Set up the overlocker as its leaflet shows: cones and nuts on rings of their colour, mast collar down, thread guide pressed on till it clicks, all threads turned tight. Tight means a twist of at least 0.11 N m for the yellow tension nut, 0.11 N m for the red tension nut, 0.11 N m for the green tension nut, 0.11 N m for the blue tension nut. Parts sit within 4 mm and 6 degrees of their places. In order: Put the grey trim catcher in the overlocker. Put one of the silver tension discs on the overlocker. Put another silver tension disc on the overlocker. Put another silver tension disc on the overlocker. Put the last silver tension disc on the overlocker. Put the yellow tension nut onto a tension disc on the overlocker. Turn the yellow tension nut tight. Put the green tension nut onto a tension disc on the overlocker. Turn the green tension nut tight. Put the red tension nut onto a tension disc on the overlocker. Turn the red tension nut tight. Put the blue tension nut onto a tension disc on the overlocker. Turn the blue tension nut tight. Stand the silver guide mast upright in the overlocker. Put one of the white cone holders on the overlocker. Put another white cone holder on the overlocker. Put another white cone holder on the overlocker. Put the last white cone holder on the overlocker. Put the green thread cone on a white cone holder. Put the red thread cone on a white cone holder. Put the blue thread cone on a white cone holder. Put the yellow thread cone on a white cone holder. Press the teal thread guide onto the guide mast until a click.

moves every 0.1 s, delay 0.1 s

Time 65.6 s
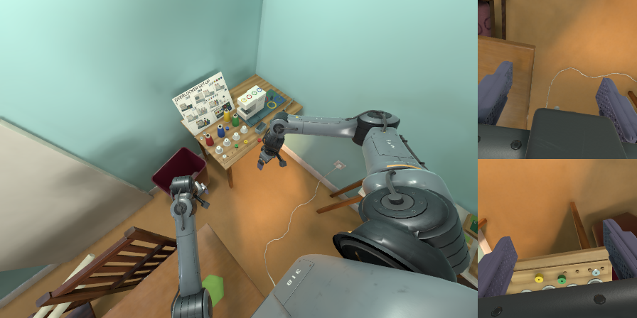C563 R540692344500600500426500432094e605595326 L453690294500600500574500568094e472642205 E458564

hold
B499499502
B497497506
B494493513
B491489520
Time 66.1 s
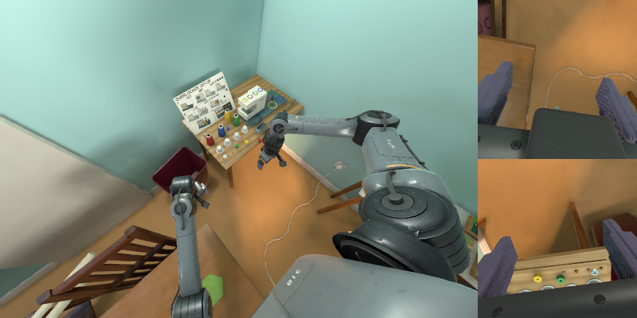C563 R539692344500600500427500431094e605595327 L453690293500600500573500569094e473642205 E458564

B488486526
B485482532
B483479538
B481476544
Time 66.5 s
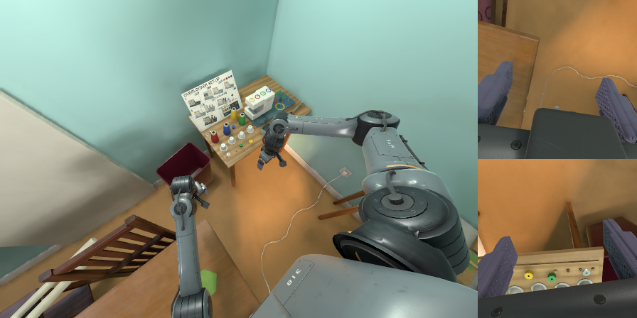C563 R537695344500600500428500431094e603598328 L452694292500600500572500569094e472645204 E458564

B478473550
B476470555
B474467559
B472465563
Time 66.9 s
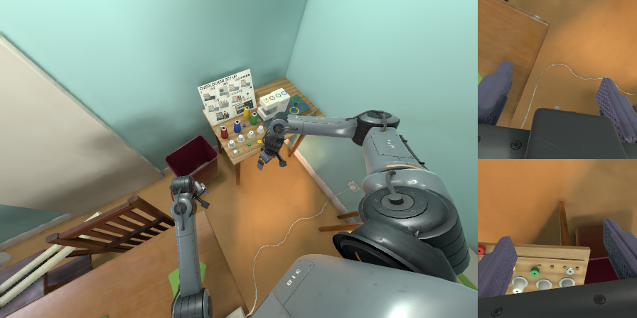C563 R535697346500600500429500429094e601600331 L451695292500600500571500571094e473647204 E458564

B471462568
B470460572
B468458574
B467457577
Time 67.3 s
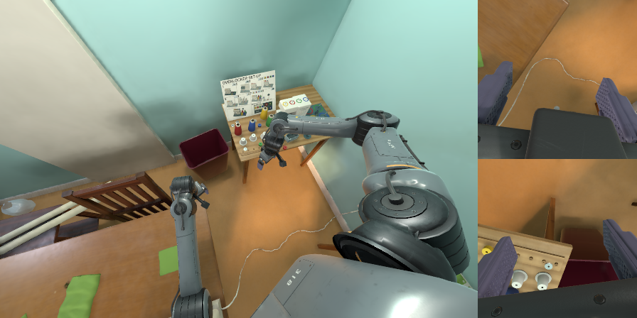C564 R540692341500600500430500428094e607595327 L456690286500600500570500572094e480642199 E458564

B466456579
B466455581
B465454583
B465453583
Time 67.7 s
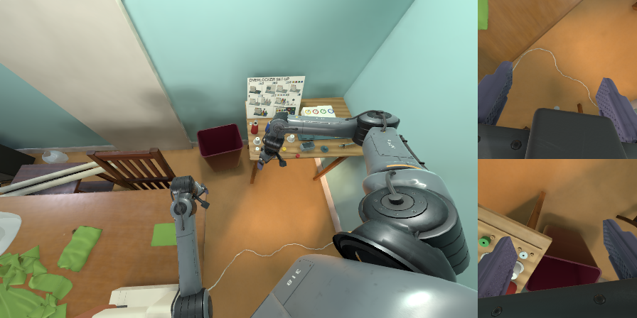C563 R535695344500600500431500428094e601598330 L451694288500600500569500572094e475645201 E458564

B465453583
B465453583
B465454582
B466455580
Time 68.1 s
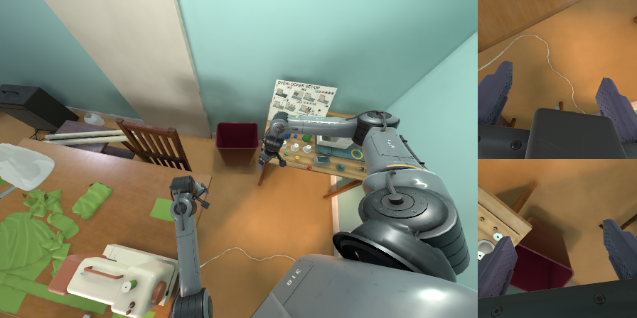C563 R535693344500600500430500428094e601596330 L451691289500600500570500572094e474643201 E458564

B467456578
B468458576
B469460573
B470461570
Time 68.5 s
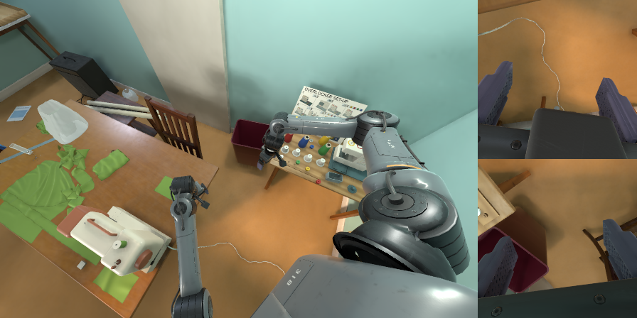C563 R535696342500600500431500428094e601598329 L451694286500600500569500572094e475646199 E458564

B471463566
B473466562
B475469557
B477471552
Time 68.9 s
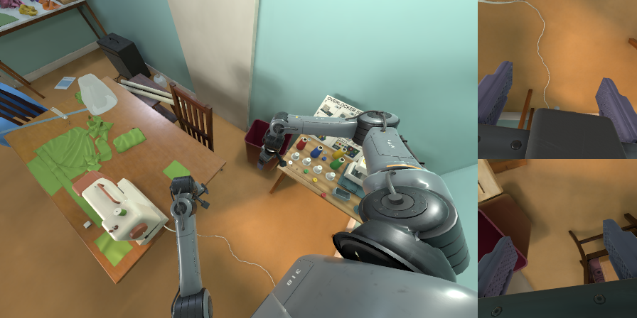C564 R539697342500600500429500430094e605600326 L454695289500600500571500570094e475647201 E458564

B479474547
B482477542
B484481536
B487485529
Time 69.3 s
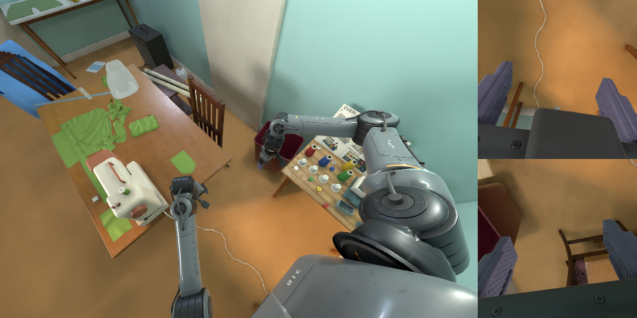C564 R537696342500600500428500431094e602599325 L451694289500600500572500569094e471646201 E458564

B489488523
B492491517
B495495510
B498499504
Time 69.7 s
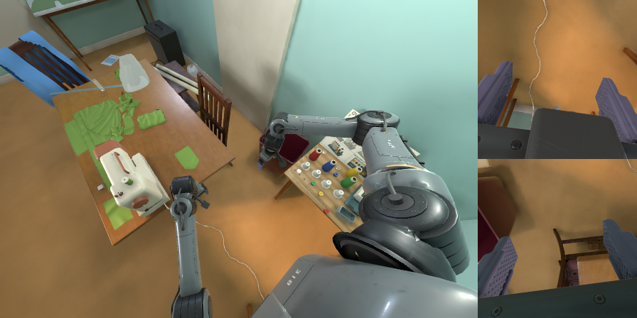C564 R536696342500600500428500431094e601599326 L450694290500600500572500569094e470646202 E458564

hold
hold
hold
hold
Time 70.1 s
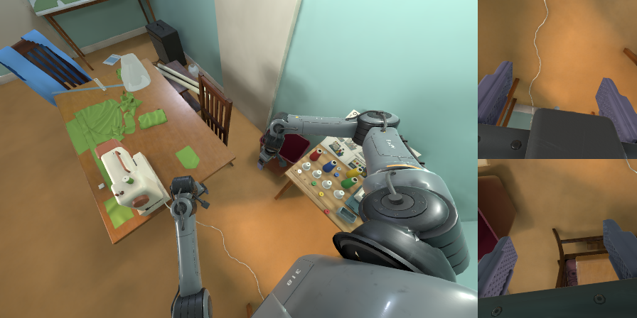C564 R536696342500600500427500431094e601599326 L450694291500600500573500569094e470646203 E458564

hold
E498499
E482492
E453479
E419463
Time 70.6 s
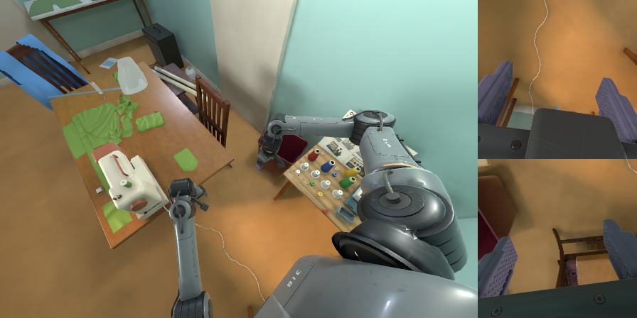C563 R534696343500600500429500430094e600599327 L449694290500600500571500570094e470646202 E454562

E393451
E380446
E385448
E407458
